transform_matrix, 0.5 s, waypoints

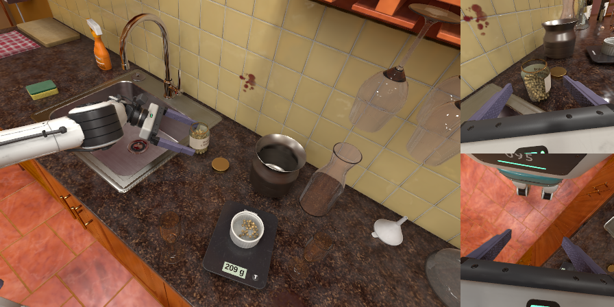R 300 54 304, 0 0 -100, 0 100 0, 128. L 451 683 56, 92 8 -37, 9 -100 0, 128. Camera 565 48 677, 3 69 -73, 99 9 12
right matrix: -1.000 0.000 -0.001 0.300 0.000 1.000 0.000 0.054 0.001 0.000 -1.000 0.304; gripper: 0.128
left matrix: 0.372 0.089 0.924 0.451 0.030 -0.996 0.084 0.683 0.928 -0.004 -0.374 0.056; gripper: 0.128

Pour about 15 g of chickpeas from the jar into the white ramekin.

right matrix: -1.000 0.000 0.000 0.300 0.000 1.000 0.001 0.054 0.000 0.001 -1.000 0.304
left matrix: 0.373 0.087 0.924 0.399 0.030 -0.996 0.082 0.679 0.927 -0.003 -0.374 0.092
